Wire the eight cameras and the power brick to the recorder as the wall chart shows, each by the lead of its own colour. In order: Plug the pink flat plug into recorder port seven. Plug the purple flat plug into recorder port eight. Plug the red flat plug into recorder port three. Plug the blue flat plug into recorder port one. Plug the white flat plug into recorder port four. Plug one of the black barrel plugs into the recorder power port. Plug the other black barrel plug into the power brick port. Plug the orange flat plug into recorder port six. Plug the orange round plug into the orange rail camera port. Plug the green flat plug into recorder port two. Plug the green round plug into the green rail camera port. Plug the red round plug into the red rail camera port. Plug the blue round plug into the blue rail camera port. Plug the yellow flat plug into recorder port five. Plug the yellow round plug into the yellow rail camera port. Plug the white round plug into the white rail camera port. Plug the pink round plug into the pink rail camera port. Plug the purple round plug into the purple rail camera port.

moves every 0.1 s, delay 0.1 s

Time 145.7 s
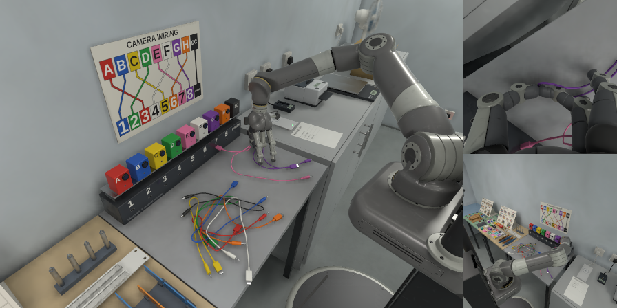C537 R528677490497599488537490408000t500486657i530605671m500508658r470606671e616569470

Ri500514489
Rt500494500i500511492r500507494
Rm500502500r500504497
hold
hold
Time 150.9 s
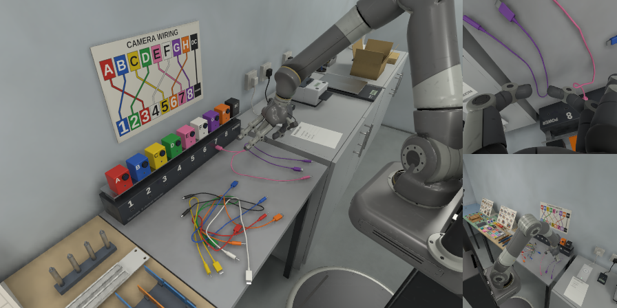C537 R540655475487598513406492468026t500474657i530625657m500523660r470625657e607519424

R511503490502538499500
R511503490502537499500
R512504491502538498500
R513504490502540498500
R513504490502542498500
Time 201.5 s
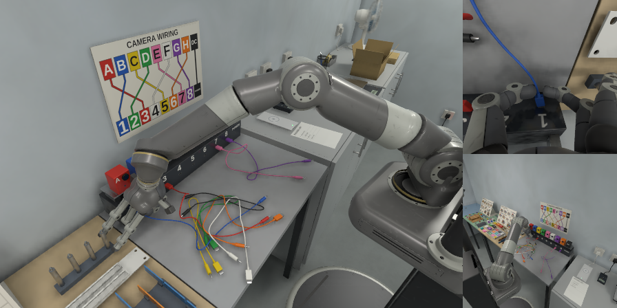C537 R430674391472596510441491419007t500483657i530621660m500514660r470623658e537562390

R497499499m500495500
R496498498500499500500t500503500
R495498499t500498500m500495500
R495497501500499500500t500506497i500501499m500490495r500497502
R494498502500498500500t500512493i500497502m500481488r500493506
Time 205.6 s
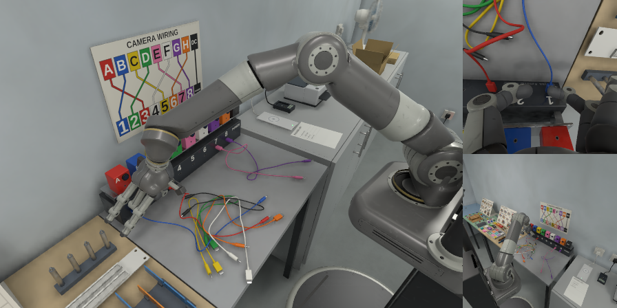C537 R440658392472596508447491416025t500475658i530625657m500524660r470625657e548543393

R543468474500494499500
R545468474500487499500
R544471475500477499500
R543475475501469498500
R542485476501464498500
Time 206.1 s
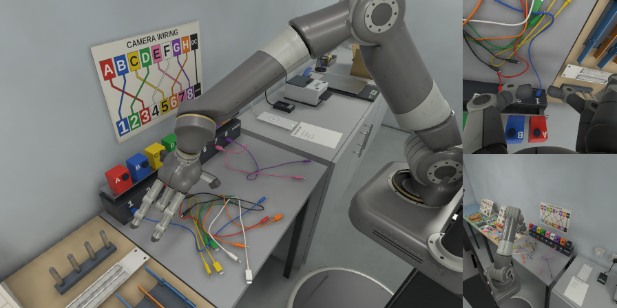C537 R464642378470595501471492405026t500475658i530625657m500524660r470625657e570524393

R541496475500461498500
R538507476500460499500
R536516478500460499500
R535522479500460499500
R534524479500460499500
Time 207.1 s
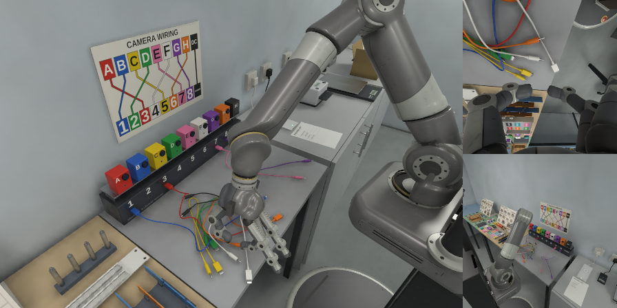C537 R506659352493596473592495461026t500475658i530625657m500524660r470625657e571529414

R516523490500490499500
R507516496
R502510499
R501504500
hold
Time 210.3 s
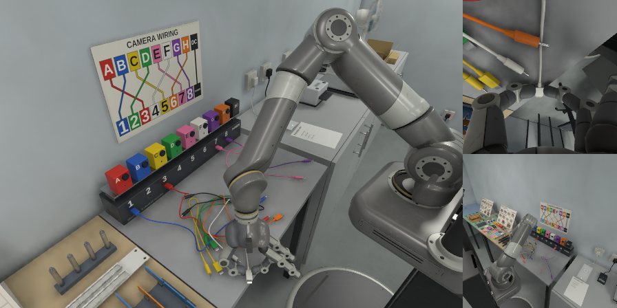C537 R512679348506596472600495503013t500480658i530625657m500516661r470625657e557545419

Rt500508495i500493506m500486492r500493506
Rt500506497i500493506m500490495r500492506
R500498500t500508497i500492506m500488495r500492506
R500496500t500508496i500492506m500488494r500492506
R501493500t500509496i500492506m500487494r500492505
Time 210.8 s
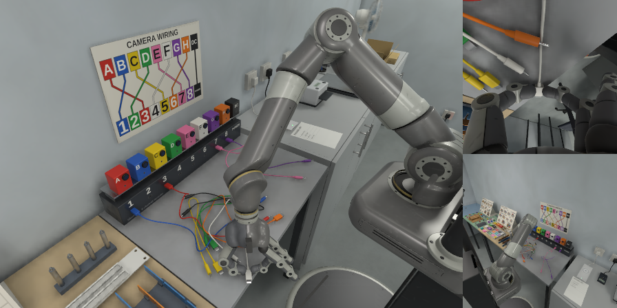C537 R511678348506596472600495503009t500481658i530615665m500514659r470614665e558544419

R501491500t500510495i500492505r500492505
R500488501r500492505
R500485501i500497502m500486493r500492505
R500483500t500509495i500495502r500492505
R500483500
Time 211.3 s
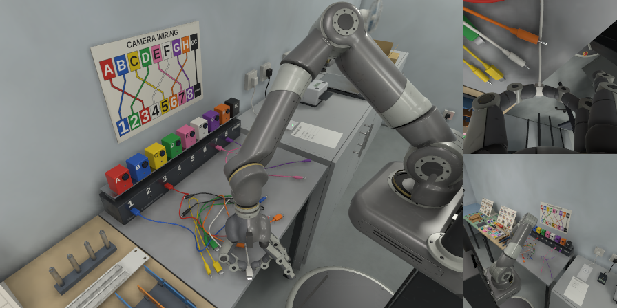C537 R512672348506596472600495503009t500482658i530606671m500514660r470603673e562540419

R500486500
R500490500i500495503m500486492
R500494499i500493503r500499500
hold
Ri500497501r500499500
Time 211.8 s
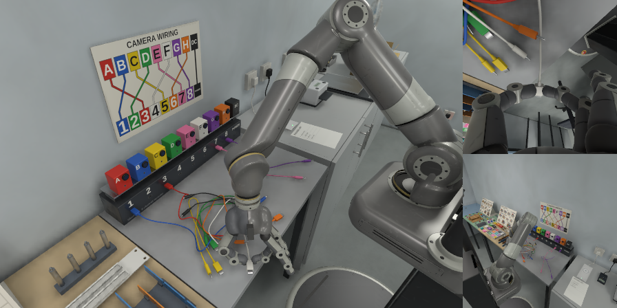C537 R512666347506596472600495503009t500482658i530597676m500514660r470598675e564538419

R500500501i500499500r500498501
hold
hold
R503495503500503500500
R506489506500506500500t500514492i500502499m500479487r500501499
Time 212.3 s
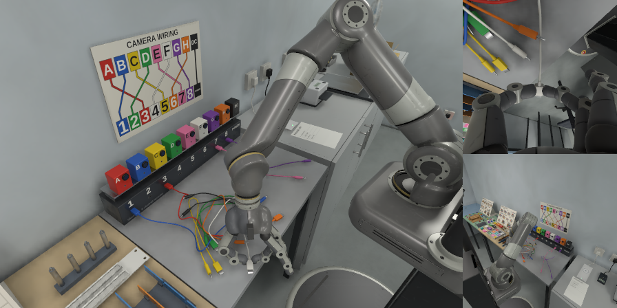C537 R512666348506596472600494503009t500482658i530594676m500514660r470596676e565537420

R510483509500508500500t500517490m500475483r500500499
R513479511500510499500t500517489i500501500m500474482
R514475514500512499500t500518489m500472482r500499500
R514472516500513499500t500518488e538474496
R512469518499516499500i500499501
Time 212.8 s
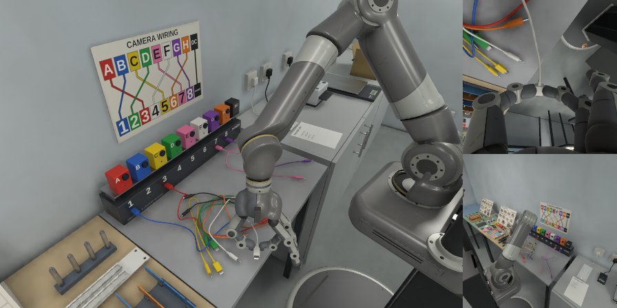C537 R518654354501596472598494483009t500482659i530596676m500514660r470595676e582525419

R509467520499517499500
R506467521499517500500
R502469521499517500500e540481482
R501472519499515500500e534484479
R500475515499513500500e528488483
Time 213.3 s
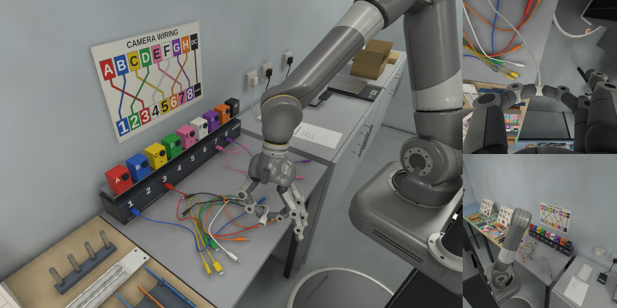C537 R521637365491596472588494453008t500482659i530595677m500514661r470595676e605513411

R500477515499512500500e524491485
R500478515499512500500e523494492
R500477515499512500500e522498502
R500476516498513500500e523501510
R499475517499513500500e523504515
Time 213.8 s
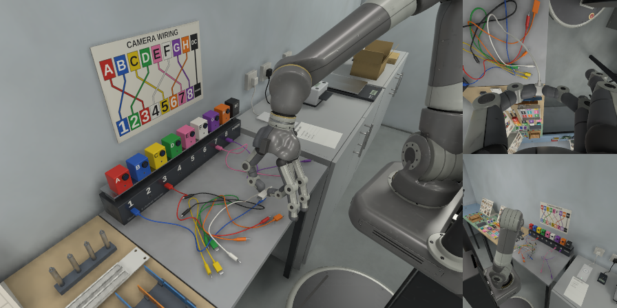C537 R521624374484595473574494433008t500482659i530595677m500514661r470595676e619511409

R498471520499516501500e524506519
R496465525499520502500e528505515
R495461528499522502500
R494462527499522502500
R493463527499522502500
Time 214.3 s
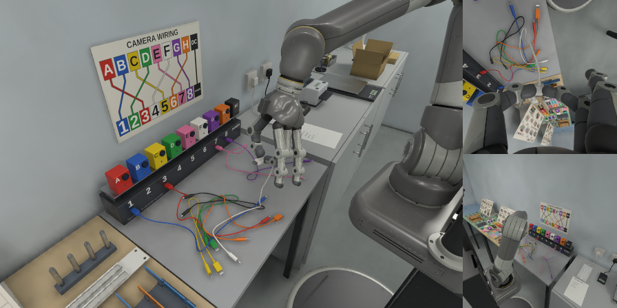C537 R519605387472594479545494411008t500482659i530595677m500514661r470595676e634513414

R493462527499522502500
R494462526499520501500e511497486
R495463523500519500500e507496484
R495464521500518500500e504496486
R496465520500517500500e501496486
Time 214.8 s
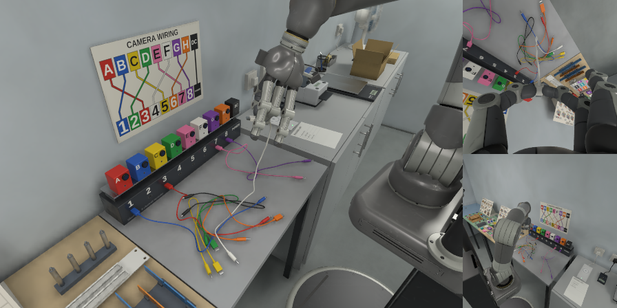C537 R516584401463592491507493401008t500482659i530595677m500514661r470595676e640512408

R497467519501515500500e498496487
R496468517501514500500e496497491
R497471516500513499500e494498498
R497474515500512499500e494498498
R497479513501510500500e494498494
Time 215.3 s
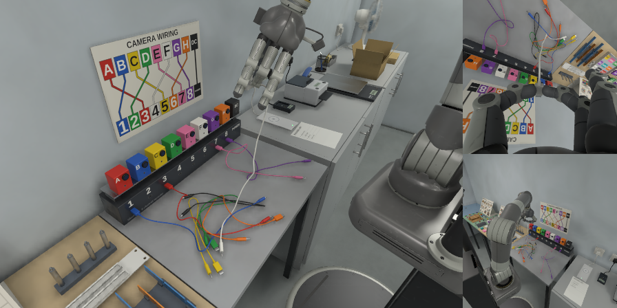C537 R514566412462592501479493402008t500482659i530595677m500514661r470595676e638510404

R498484509501508500500e495498492
R499490505500505500500
R500496502
hold
hold
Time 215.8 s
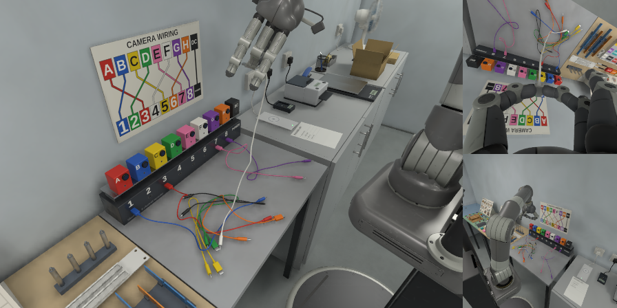C537 R513560415462592505469493405008t500482659i530595677m500514661r470595676e637510402

R500500500
hold
hold
R500499500
R499493501500501500500
R498487502500502500500
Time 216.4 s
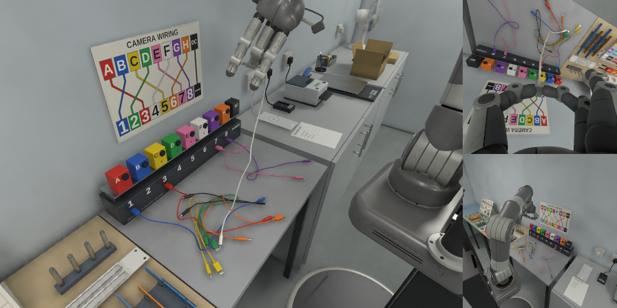C537 R513559415462592505469493405008t500482659i530595677m500514661r470595676e636510402

R497481502500503500500
R496477502500504500500
R495474503500505500500
R495472503501506500500e485495484
R495470503501506499500
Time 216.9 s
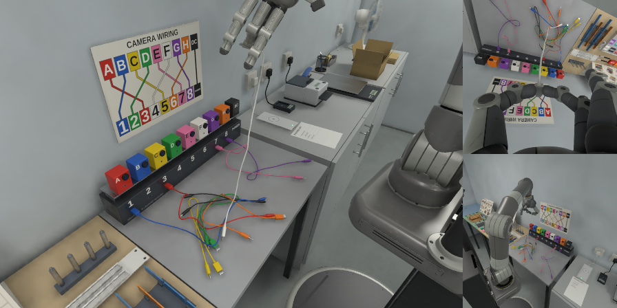C537 R511545417462592509461493408008t500482659i530595677m500514661r470595676e631508397

R495469501500505499500
R495469501500504500500
R497470500500504500500
R498471499500504500500
R497473498500503500500
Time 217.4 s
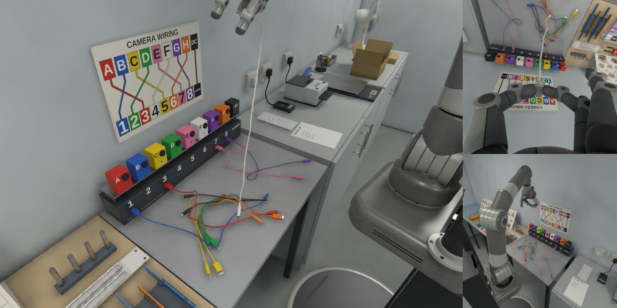C537 R509528417464592512453493412008t500482659i530595677m500514661r470595676e621506388

R497475498500503500500
R498477498500503500500
R499480498500502500500
R499485498501502500500
R499492499
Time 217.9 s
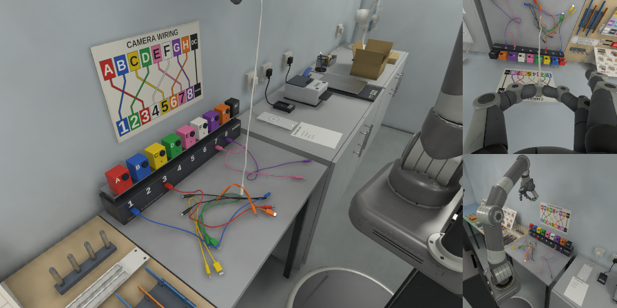C537 R508517416464592514449493414008t500482659i530595677m500514661r470595676e610507379

hold
hold
hold
hold
hold
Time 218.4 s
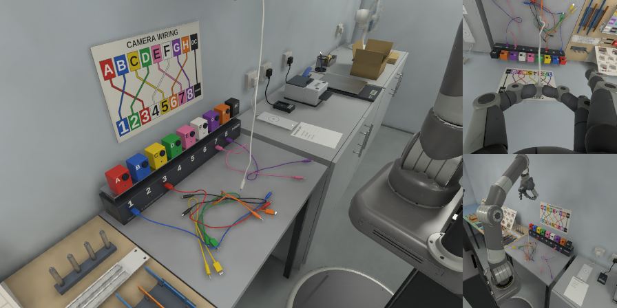C537 R507516416464592514449493414008t500482659i530595677m500514661r470595676e610507378

hold
hold
hold
hold
hold
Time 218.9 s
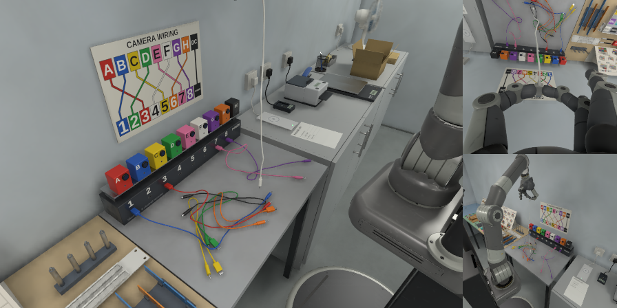C537 R507516416464592514449493414008t500482659i530595677m500514661r470595676e610507378

hold
hold
hold
hold
hold
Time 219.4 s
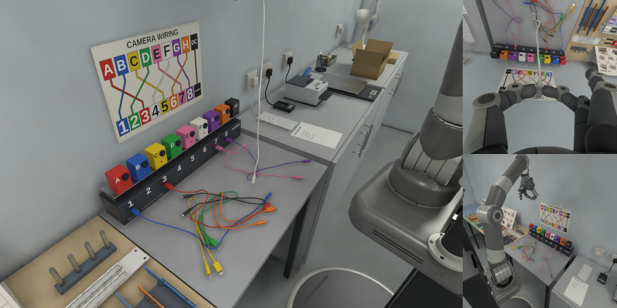C537 R507516416464592514449493414008t500482659i530595677m500514661r470595676e610507378

hold
hold
hold
hold
hold
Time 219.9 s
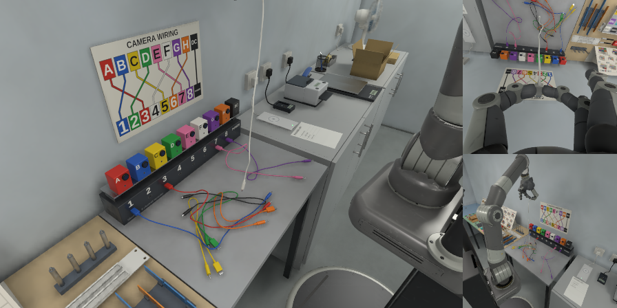C537 R507516416464592514449493414008t500482659i530595677m500514661r470595676e610507378

hold
hold
hold
hold
hold
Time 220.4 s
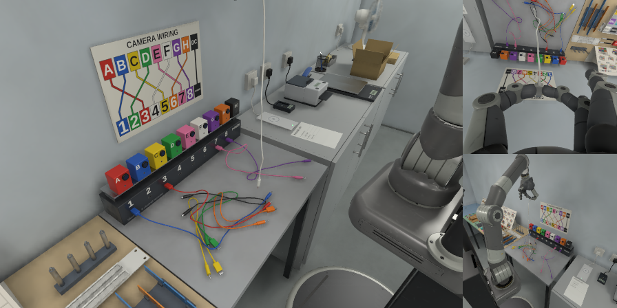C537 R507516416464592514449493414008t500482659i530595677m500514661r470595676e610507378

hold
hold
hold
hold
hold
